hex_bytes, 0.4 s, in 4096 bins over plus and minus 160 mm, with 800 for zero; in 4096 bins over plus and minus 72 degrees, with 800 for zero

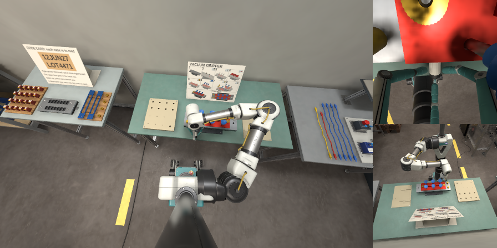R 66 926 258, 11 97 -23, 80 -22 -56, 36, tips 0 -25 199, 21 12 200, -21 12 200. Base. Camera 955, 0 93 36, 100 0 0

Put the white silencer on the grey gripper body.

80D7F883A800800800CA8800800800800800800800800800800800800
